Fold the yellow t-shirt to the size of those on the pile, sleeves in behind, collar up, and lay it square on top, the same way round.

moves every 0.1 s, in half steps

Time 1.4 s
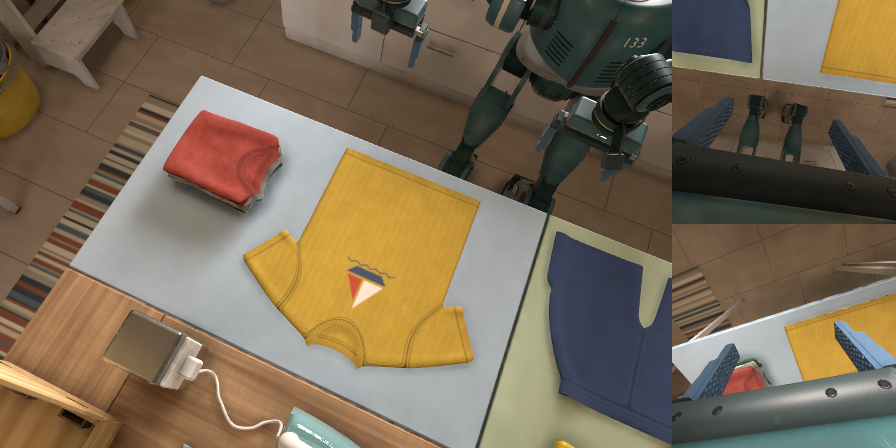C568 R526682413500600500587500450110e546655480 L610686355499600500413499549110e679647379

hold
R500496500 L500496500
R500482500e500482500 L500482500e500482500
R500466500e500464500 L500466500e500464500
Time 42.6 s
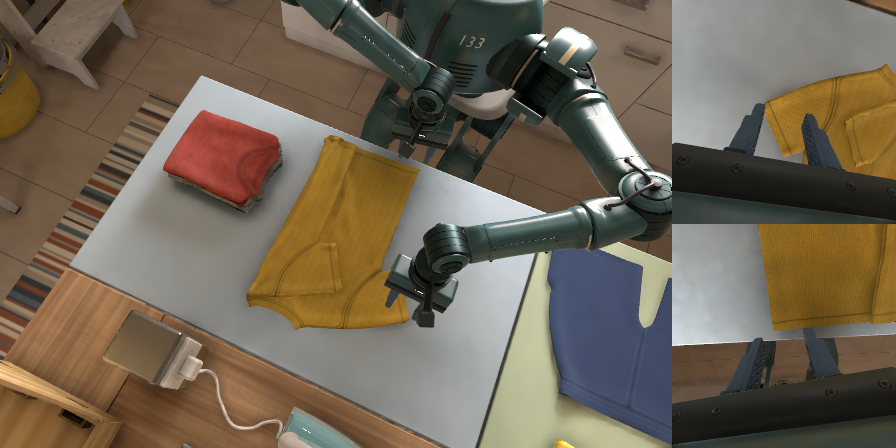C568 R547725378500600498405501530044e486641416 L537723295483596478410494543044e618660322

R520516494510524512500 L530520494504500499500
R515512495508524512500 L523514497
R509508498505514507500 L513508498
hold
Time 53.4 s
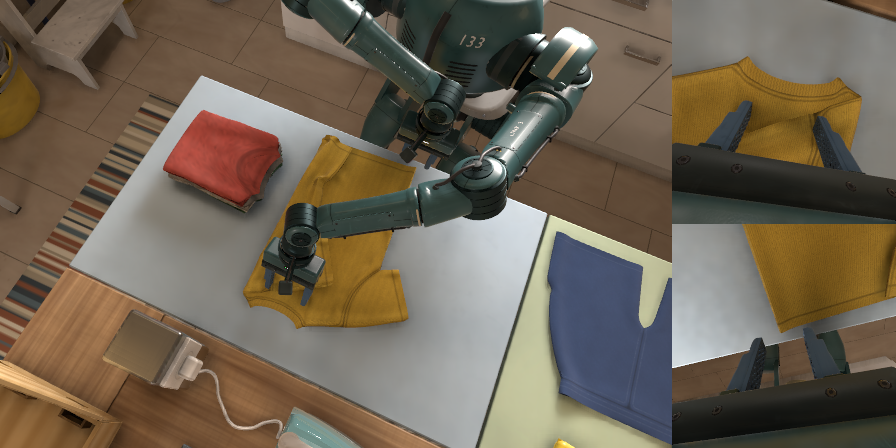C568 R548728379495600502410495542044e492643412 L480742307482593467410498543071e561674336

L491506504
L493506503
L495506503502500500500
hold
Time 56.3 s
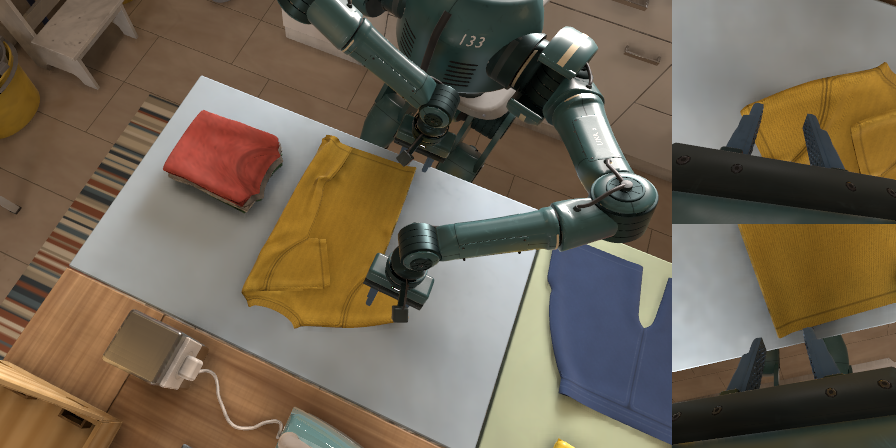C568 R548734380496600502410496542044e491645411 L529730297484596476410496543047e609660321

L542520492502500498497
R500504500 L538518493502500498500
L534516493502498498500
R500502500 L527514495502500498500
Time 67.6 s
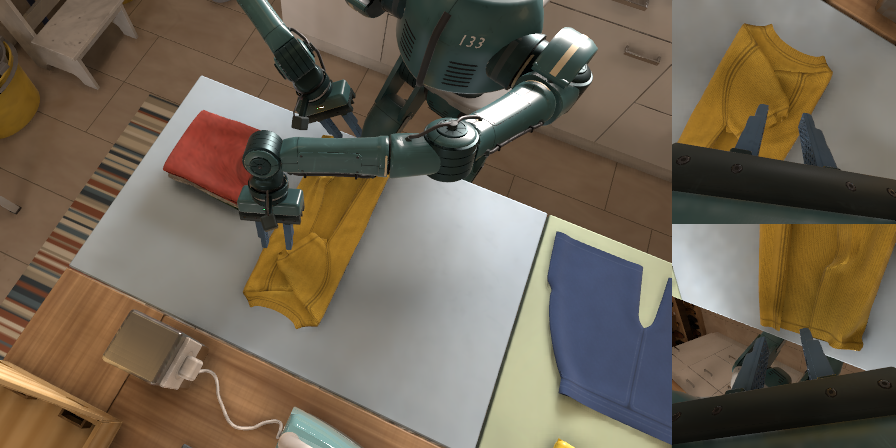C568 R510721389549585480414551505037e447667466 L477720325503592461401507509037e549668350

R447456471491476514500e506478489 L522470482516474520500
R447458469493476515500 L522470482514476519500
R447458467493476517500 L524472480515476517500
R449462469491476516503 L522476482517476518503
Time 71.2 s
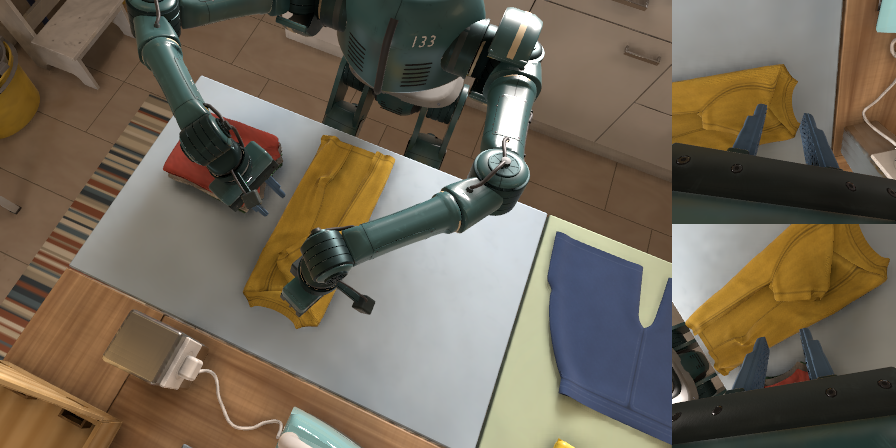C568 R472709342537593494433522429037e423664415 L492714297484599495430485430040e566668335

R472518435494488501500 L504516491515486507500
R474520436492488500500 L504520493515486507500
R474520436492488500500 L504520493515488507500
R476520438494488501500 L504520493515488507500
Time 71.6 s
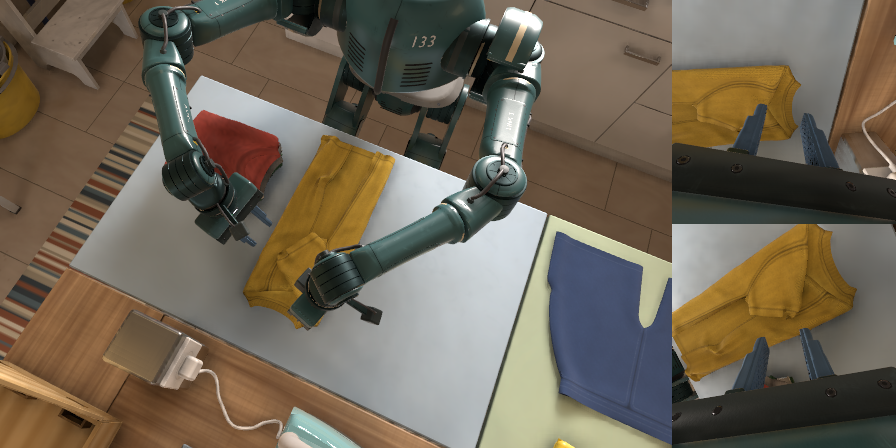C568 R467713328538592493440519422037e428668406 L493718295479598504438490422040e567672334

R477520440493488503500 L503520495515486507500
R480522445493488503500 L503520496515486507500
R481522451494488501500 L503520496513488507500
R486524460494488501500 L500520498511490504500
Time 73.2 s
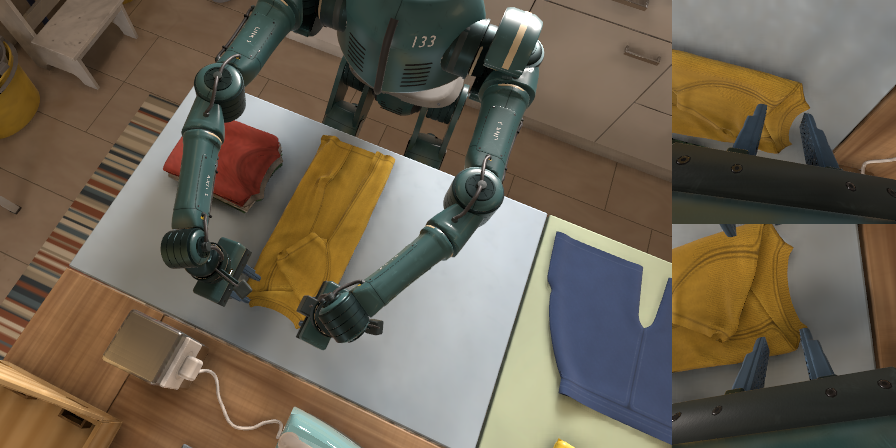C568 R461733308534594493459508409037e451681387 L492734295473594521456508410040e562683335

hold
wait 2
R502500500 L502500500
hold
hold
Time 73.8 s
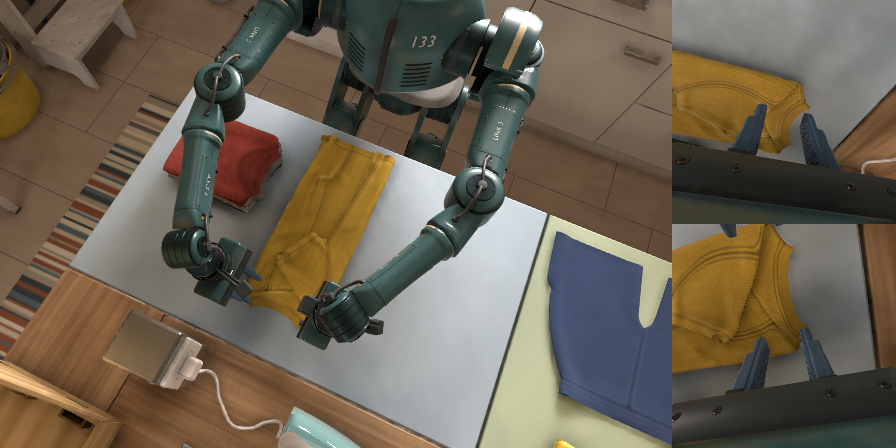C568 R462733308534594493459508409037e451681387 L493733295473594521456507410040e562683335

hold
R500506500 L500506500
R498512498 L500512500
R498520498 L500520498
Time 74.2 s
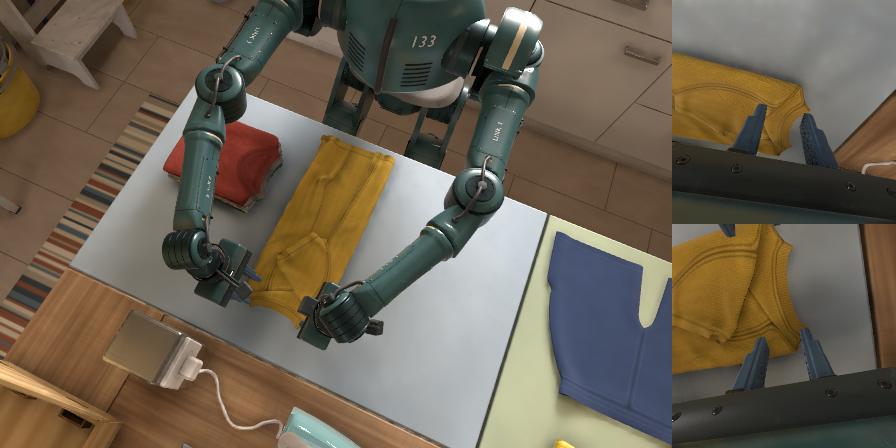C568 R461735308534594493459509409037e451682386 L493735295473594521456508410040e562683335

R498522500 L500522498
R496524499 L500524498
R496526499 L500524498
R498526498 L500524498
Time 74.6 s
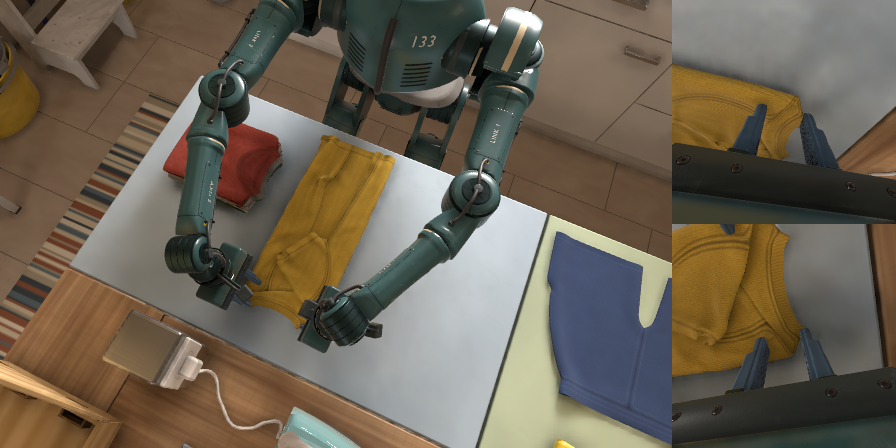C568 R461740308534594493459509409037e452685386 L493740295473594521457508410040e561686335

R496522499 L500522498
R498518500 L500518498
R498514500 L500514498
R498508498
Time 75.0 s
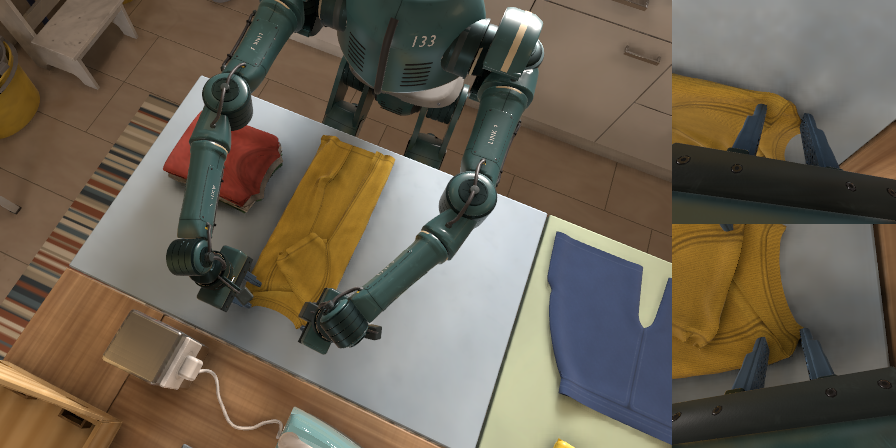C568 R460743308534594493459508409037e454687385 L493743295473594521456507410040e561688336

L500508500502500500495
L502508500
R500506500500500500494 L502508502500500500495
R502506502 L503508505
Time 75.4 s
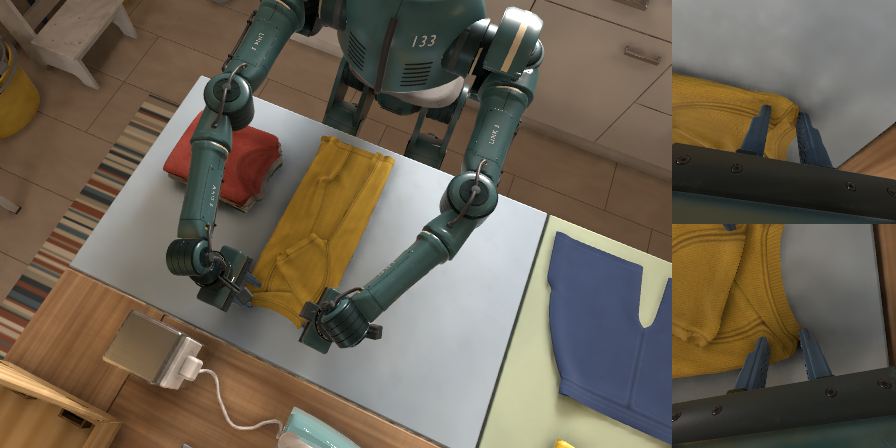C568 R461743308535594493459509409031e454687385 L493743295472594522456508410030e561688336

R501506504500500500491 L503508505500500498495
R501506504502498498500 L503508505502500498500
R501506504502500498494 L503508505502500498495
R503506505 L503508505
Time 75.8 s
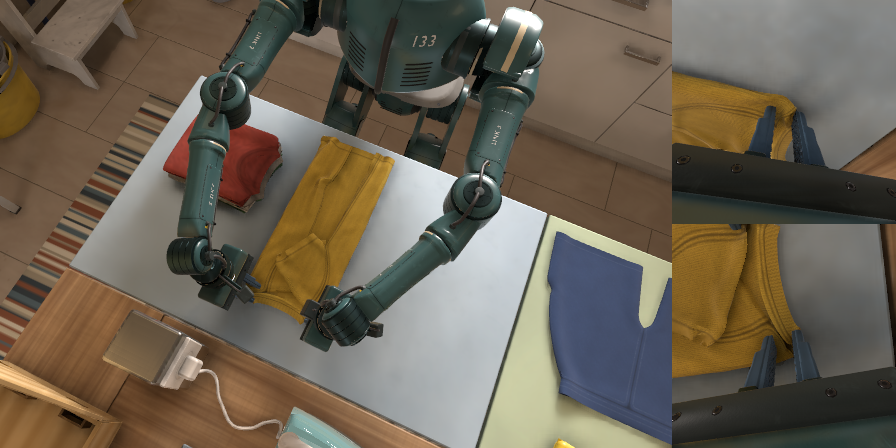C568 R461743309535593494459510409020e452687386 L494743296473594523456509410020e562688335

R501506504500500500495 L503508505500500500495
R501506506 L503508505
R501506504502500500492 L503510505502500498492
R503506507504500499492 L505508507503500496492
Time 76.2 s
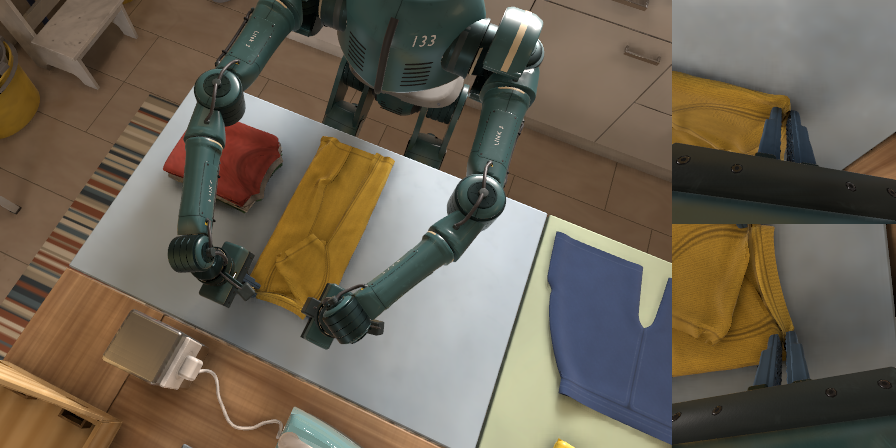C568 R462743310535593495459510409006e450686387 L494743298473593523456510411007e564688335

R503508507 L505510507502500498500
hold
hold
R500508502502498500500
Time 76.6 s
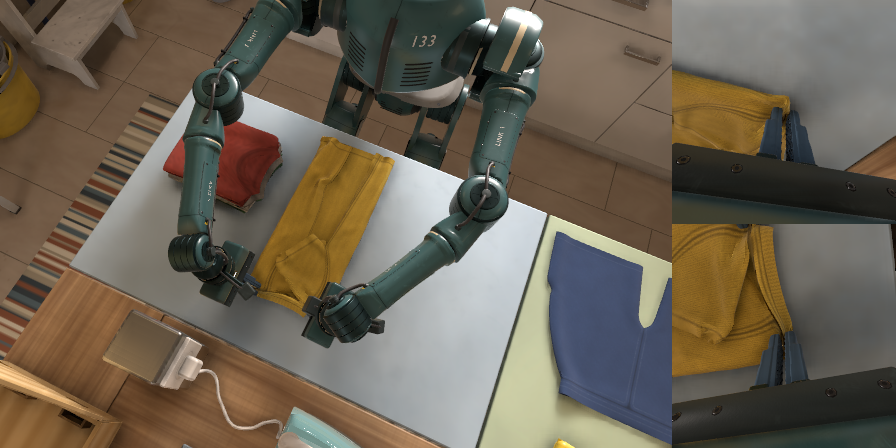C568 R462743311536593495460511409005e449686388 L494743298473593524456510411007e565688334

hold
hold
hold
R500500502498502502500 L504502503498500500500
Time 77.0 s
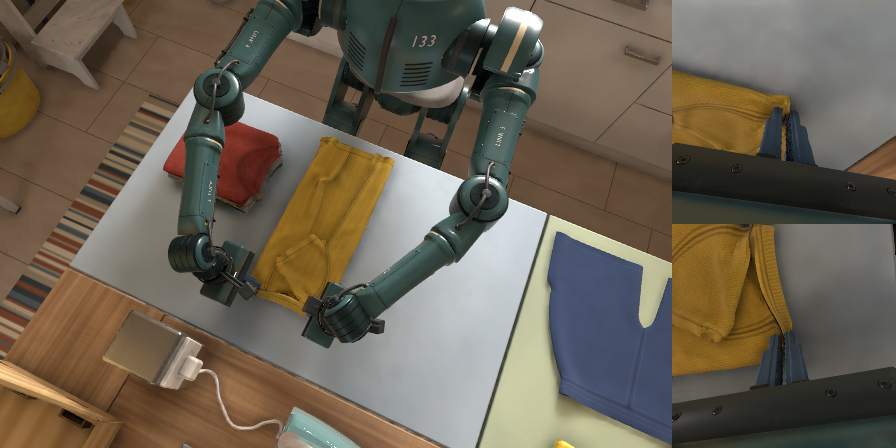C568 R462743311536593496460511409005e449686387 L494743298473593524456510411007e565688334

R503496505495502503500 L505498505496500499500
R504496509493502503500 L506498509496500501500
R505498515495500503495e463484523 L507498514496498501500
R506500520498500502500 L511500518
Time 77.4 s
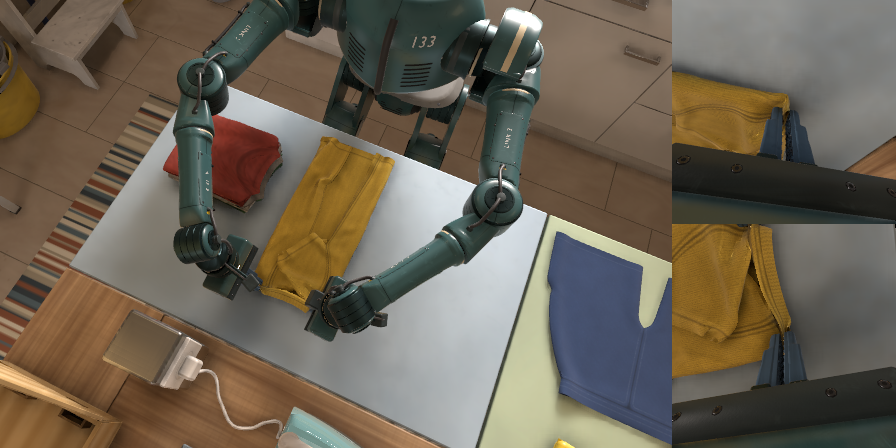C568 R463742313534594492459507409003e442684392 L495742301472594520457507410006e571687332

R510500522498500502500 L510500522498500502500
R511502525496502501500 L511500525498500502500
R511500527 L513502527496500501500
R511500527498500502500 L513502525496500501500
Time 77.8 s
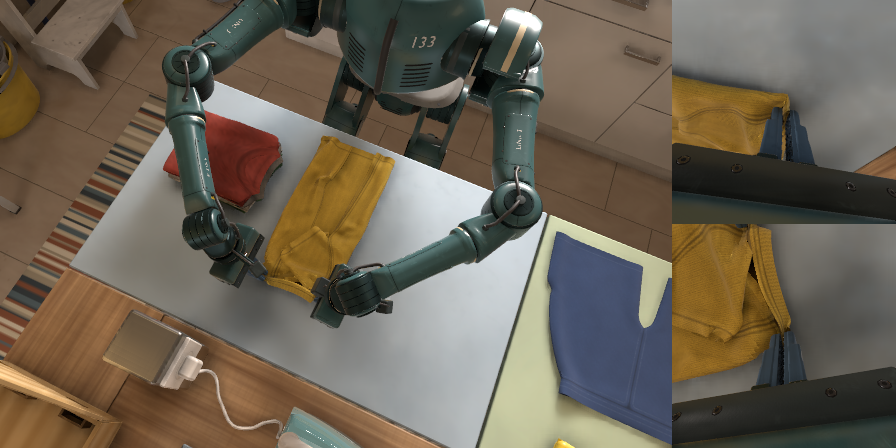C568 R465742319533594489458504409003e435682397 L498742306471594518457504410006e579687331

R511500527498500502500 L513500525498500502500
R511502525496500501500 L511500525498498502500
R510502522496500501500 L510502522498498502500
R507500518498500502500 L509502518498500502500
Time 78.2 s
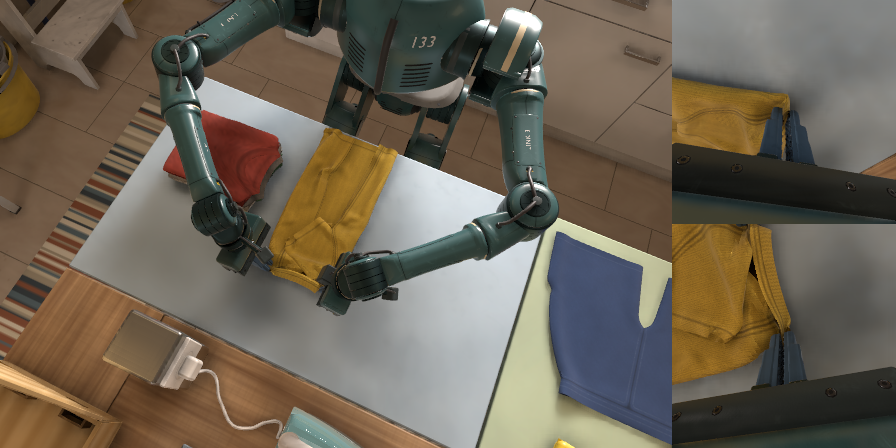C568 R468742324532594486458501409003e430681402 L500742311469594516458501409006e585686330

R505500513498500502500 L507502514498500502500e518492500
hold
R502502502
R500502500
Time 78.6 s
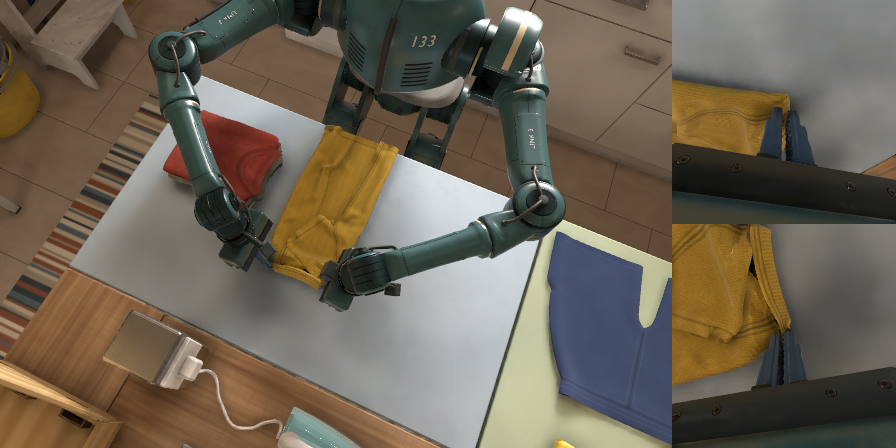C568 R468742325531594486458500409003e429680403 L501742312469594515458500409006e588685330

hold
hold
R501492506498500502500 L503494507496500501500
R505484513495500503500 L505484513
R509474518493500503500 L509476516493500503500
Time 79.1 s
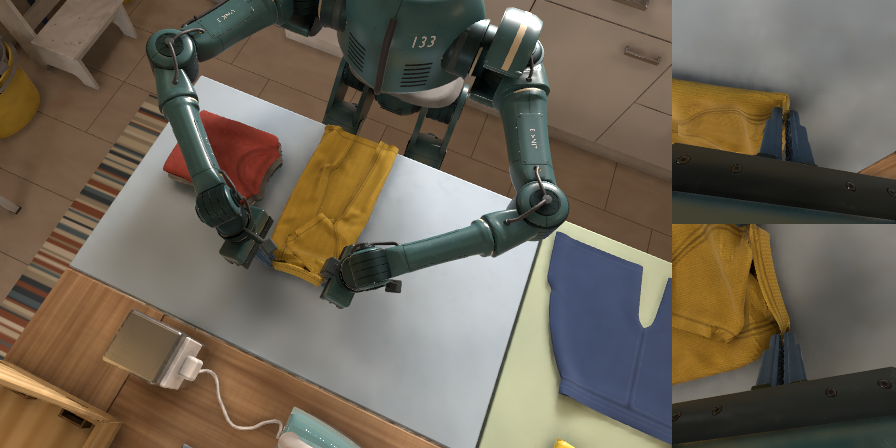C568 R469741326530594484458498409003e428679405 L501741313468594513458498409006e589684330

R510470520493500503500 L511470518493500503500
R508468522 L512468523493500503495
R511468525496500501500 L511468525495500503500
R511466525493500503500 L511466525495500503500
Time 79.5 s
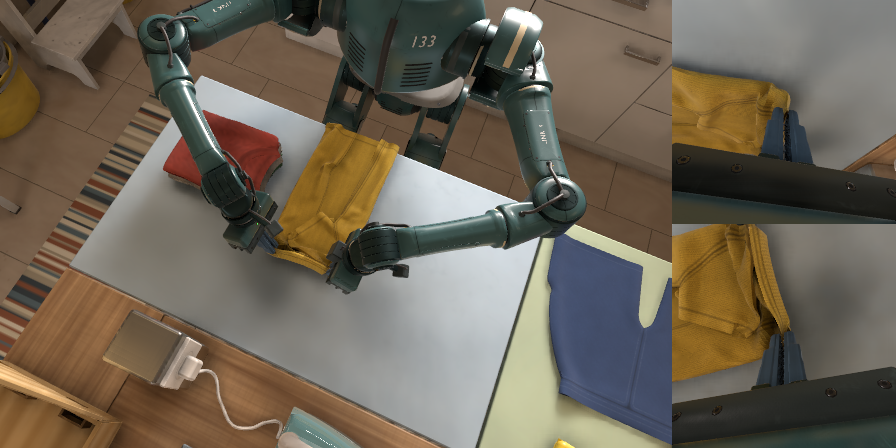C568 R471734331529594480458494410003e424675409 L504734318466594509458493409004e595681330

R511464527493500505500 L511466525493500503500
R511462529493500505500 L513464525491500502500
R513462529493500503500 L513462527491500502500
R513462529491500502500 L513460529493500503500
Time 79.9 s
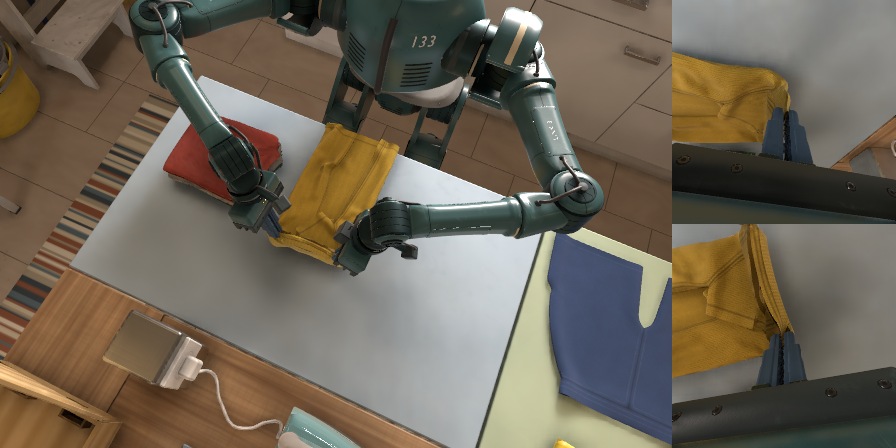C568 R474726337526593475458487410003e421670414 L506727323464593503459487410004e600677331

R513460529491500502500 L514460529493502503500
R514460531493500505500 L514460529493502505500
R514462531493500505500 L514462529491500504500
R514464531493500505500 L514462529491500502500
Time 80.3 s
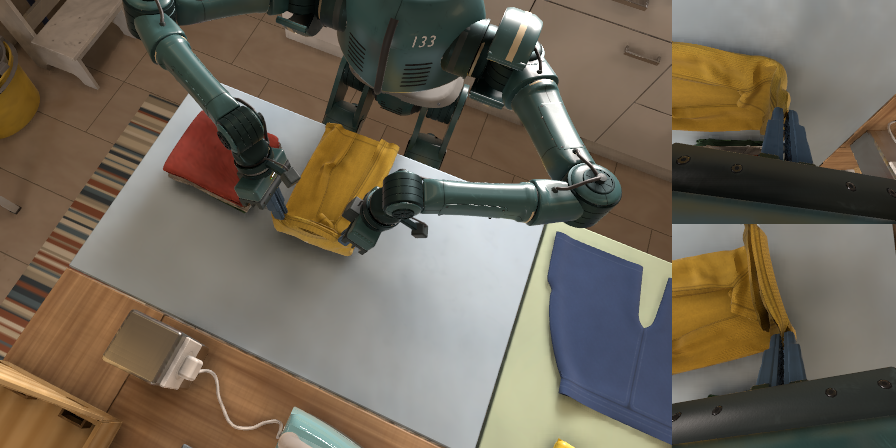C568 R477718343523592469458481411003e419666420 L509718330461592498459481411004e605673332

R513464529493500503500 L514464531493500503500
R514464531493500503500e495474524 L514464531493500503500e518474510
R514466531493500503500 L516466532493500503500
R516466534493500503500 L516466534493500503500
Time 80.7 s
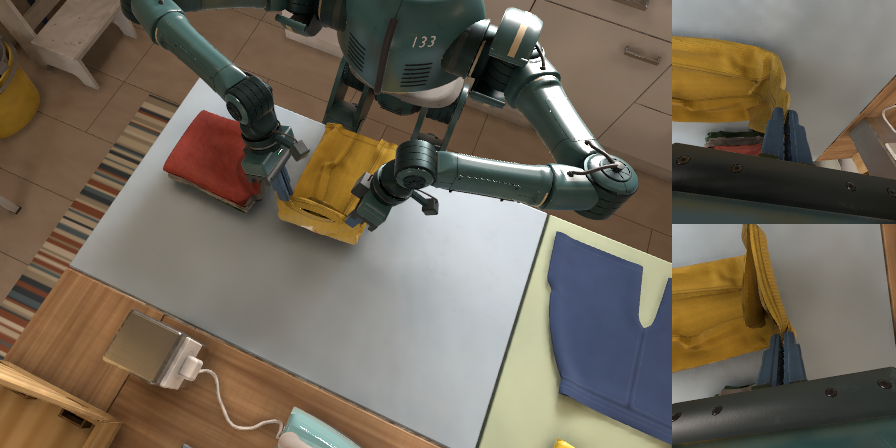C568 R480710349521591464459475412003e418661425 L512710337459591493459475412004e609668334

R515466536495500503500 L516466534493500503500
R515466536495498503500 L516464534493500503500
R515466536493498503500 L518466534493500503500
R516468534493500503500 L516468534493500503500
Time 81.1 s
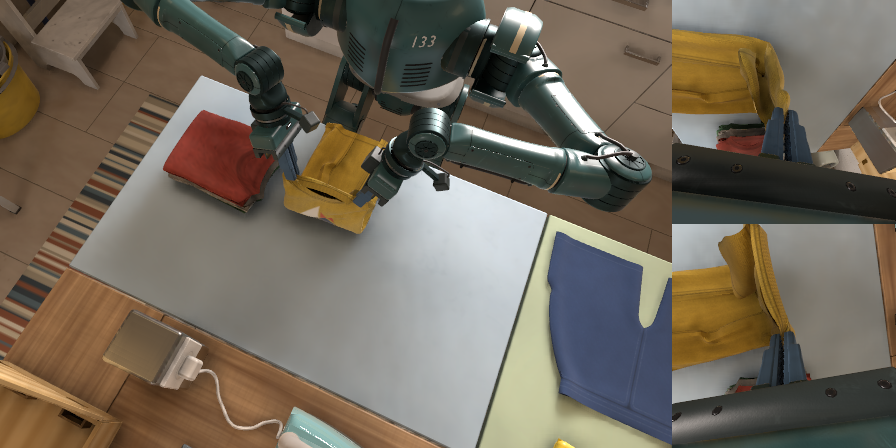C568 R483703357520590460460471413003e417657429 L516703344457590489460470414004e612664336

R514470531493500505500 L516470532493500503500
R513474529495500505500 L514472529493500503500
R511476527493500503500 L511476525493500503500
R510480522493500503500 L510482520493500503500
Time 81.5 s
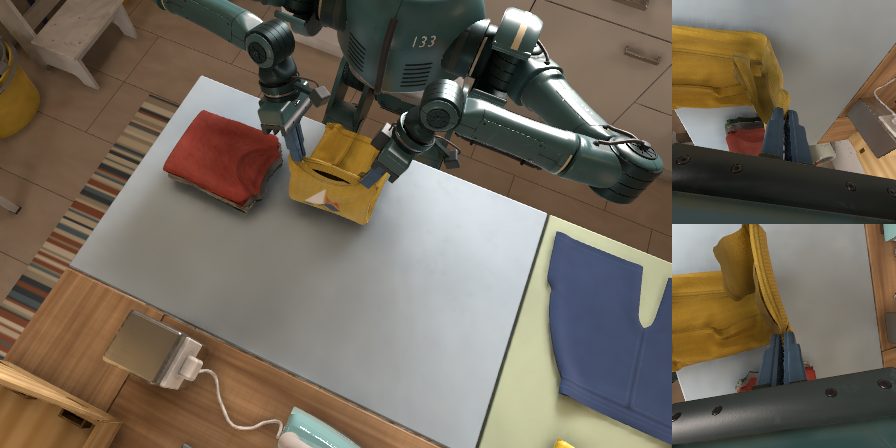C568 R486697363517588456460465415003e418654433 L519697350455588485461465415004e614661338

R507486516493500503500 L507486516
R504492509 L504492509498500502500
L502498502
hold
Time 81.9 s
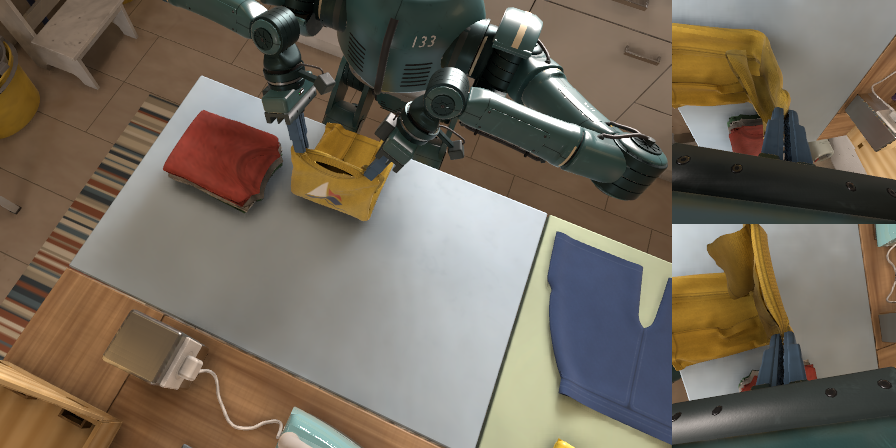C568 R487695366516587454461463416003e418653434 L520695352454587483461463416004e615660338

hold
hold
hold
hold
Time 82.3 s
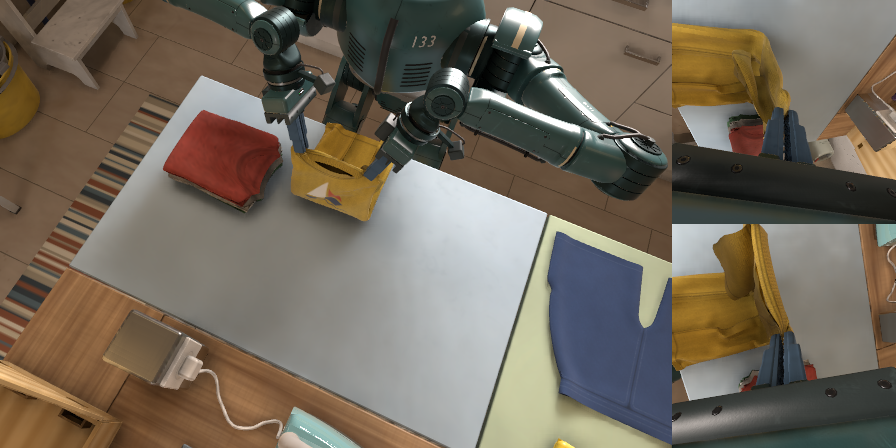C568 R487695365516587454461463416003e418653434 L520695352454587483461463416004e615660338

hold
L500500500498500500500
hold
hold
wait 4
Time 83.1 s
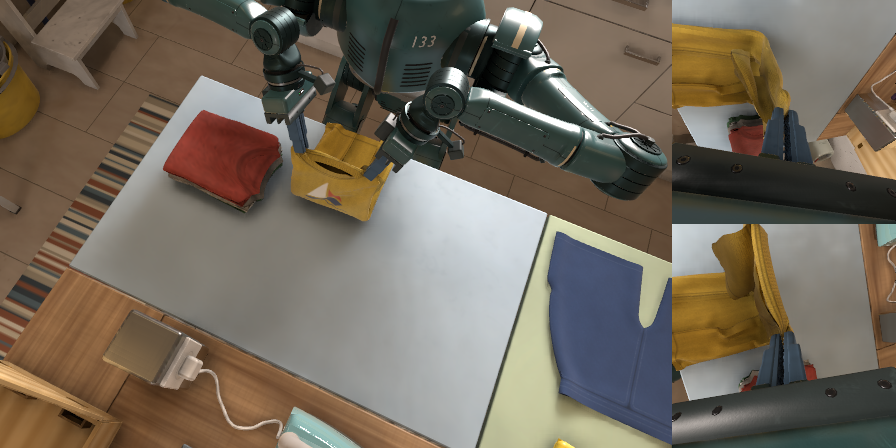C568 R487695365516587454461463416003e418653434 L520695352454587482461462416004e615659338

hold
hold
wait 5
R498498498 L500498498
R497498495 L499498496 B498500500
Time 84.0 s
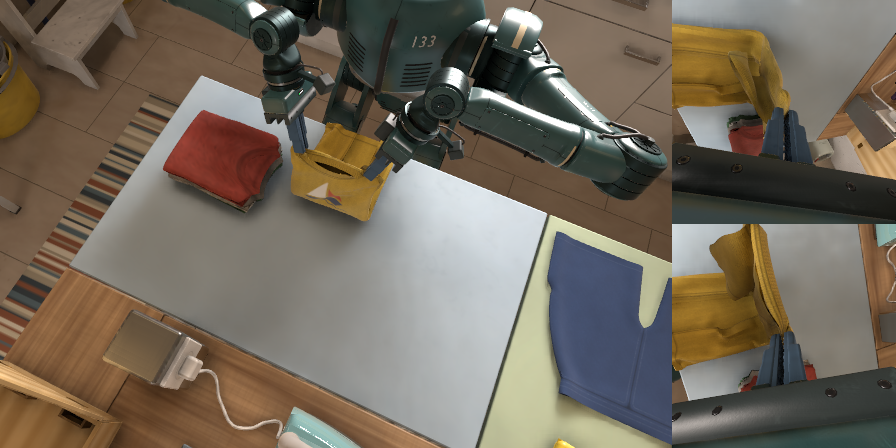C568 R487695365516587454461463416003e418653434 L520695352454587482461462416004e615659338

R497500493 L497500493 B496500500
R496500491 L498500491 B495500500
R494500489e502496498 L496500489 B493500500
R493500484 L493500484 B492500500
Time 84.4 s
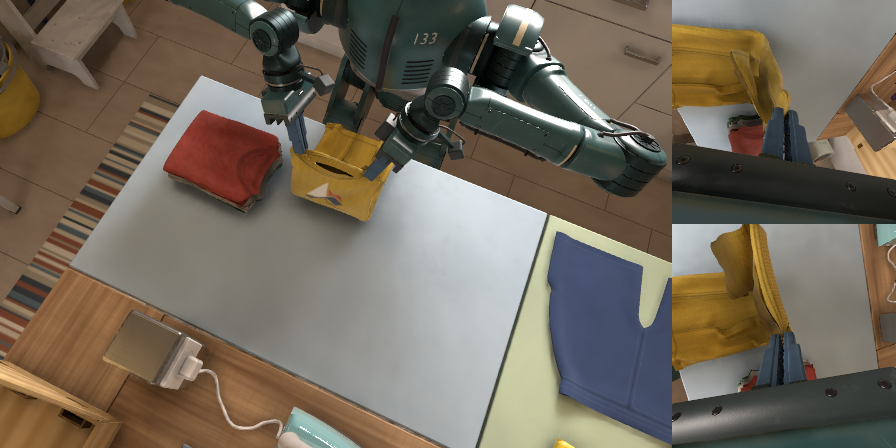C568 R487695365516587454461463416003e419653435 L520695352454587483461463416004e615660340

R493498482 L491500482 B490500500
R492500480 L492498480 B489500500
R490500478 L490500478 B487500500
R489500475 L489500475 B487500500
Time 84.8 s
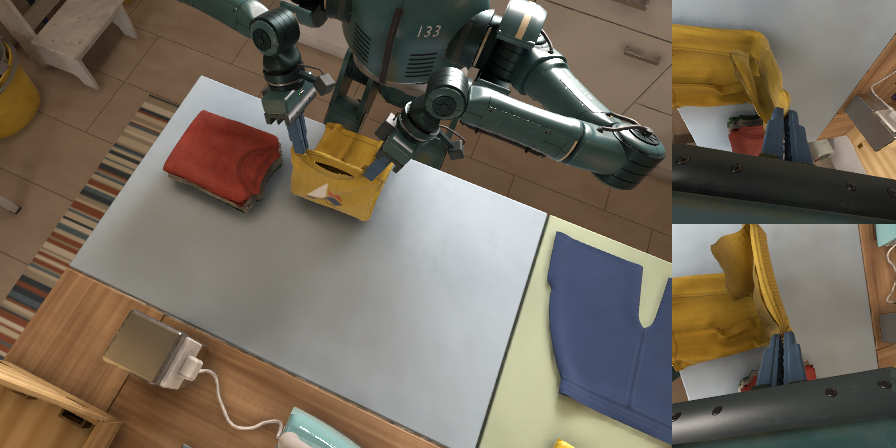C568 R487695365516587454461463416003e421653438 L520695352454587483461463416004e616661343

R489500473 L489500473e494498499 B486500500
R487500471 L487500471 B485500500
R487498471 L487498471 B484500500
R487500471 L487498471 B483499499
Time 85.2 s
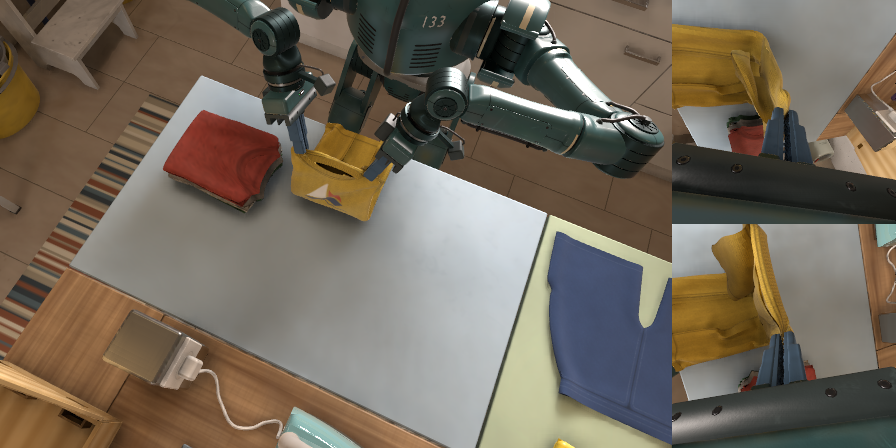C568 R487695365516587454461463416003e424654441 L520695352454587483461463416004e617661349

R487500471 L488500469 B483499499
R486500471 L486500471 B483500500
R486498469 L486500471 B483500500
R488500469 L488500469 B483500500
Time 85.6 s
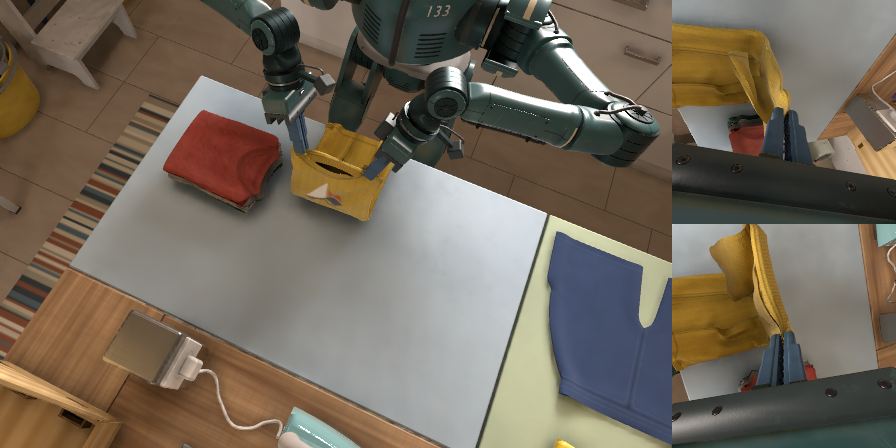C568 R487695365516587454461463416003e428655445 L520695352454587483461463416004e617662354

R487500471 L488500469 B484500500
R487500471e506498489 L487498471 B485500500
R487498471e506496491 L487500473 B485499500
R489498475 L489500475 B486499500
